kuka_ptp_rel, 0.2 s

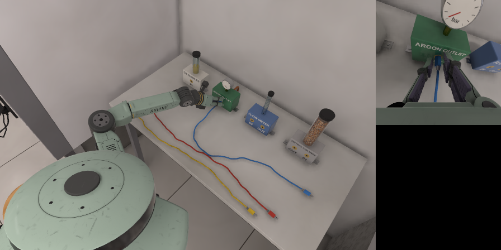R joints -54 101 95 100 93 31 -41, 901 -76 64, 65 -47 -60, -34 -88 33, 24. Torso joints 610. Base. Camera 40 -238 1026, 56 21 -80, 35 -94 0

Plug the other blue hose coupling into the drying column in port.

PTP_REL {A1 -2.11, A2 1.84, A3 -1.66, A4 3.16, A5 -0.37, A6 0.69, A7 -1.49}
GRIP(25.9)
